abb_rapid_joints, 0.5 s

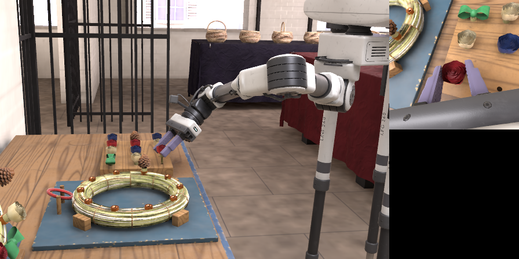R joints -37 106 102 129 135 84 -111, 745 -131 69, 76 12 -64, 16 -99 0, 35. Torso joints 578. Base. Camera 1174 1117 482, -38 -89 -26, -92 39 2
MoveAbsJ [-37.0,105.9,102.5,129.2,134.7,83.9,-110.5], vmax, fine, tool0;
g_MoveTo 35.4;
Set_torso [577.9];
Set_base [0.0,0.0,0.0];

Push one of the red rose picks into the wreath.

MoveAbsJ [-43.6,108.6,89.0,122.7,124.4,81.9,-95.3], vmax, fine, tool0;
g_MoveTo 33.4;
Set_base [0.1,-0.1,0.0];
